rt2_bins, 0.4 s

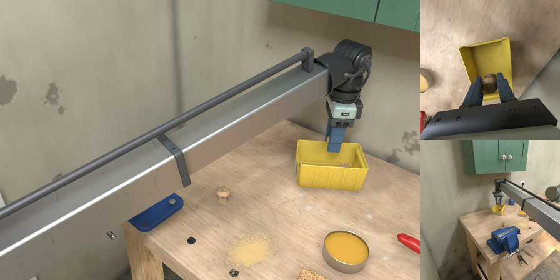R 305 1073 989, 0 -1 -100, -59 81 -1, 33. Camera 606 306 1521, -56 60 -56, 73 68 0

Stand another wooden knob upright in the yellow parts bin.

0 128 128 118 128 128 128 255
